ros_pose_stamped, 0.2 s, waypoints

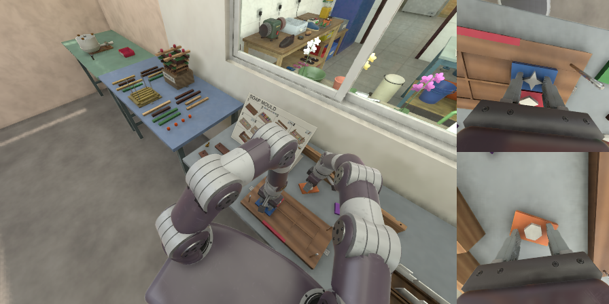R 582 -134 19, 0 0 -100, -91 41 0, 54. L 375 30 38, 1 0 -100, 30 96 0, 41. Base. Camera 11 35 835, 55 30 -78, 47 -88 0
right_pose: {position: {x: 0.5825, y: -0.1335, z: 0.0193}, orientation: {x: -0.541, y: 0.841, z: 0.002, w: 0.000}}
right_gripper: {position: 0.0537}
left_pose: {position: {x: 0.3753, y: 0.0304, z: 0.0383}, orientation: {x: 0.150, y: 0.989, z: 0.001, w: 0.003}}
left_gripper: {position: 0.0407}
base: {forward: 0.0000, left: 0.0000, turn_left: 0.000}

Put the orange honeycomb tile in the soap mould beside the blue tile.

right_pose: {position: {x: 0.5824, y: -0.1333, z: 0.0167}, orientation: {x: -0.541, y: 0.841, z: 0.002, w: 0.001}}
left_pose: {position: {x: 0.3751, y: 0.0304, z: 0.0353}, orientation: {x: 0.149, y: 0.989, z: 0.001, w: 0.004}}
left_gripper: {position: 0.0308}
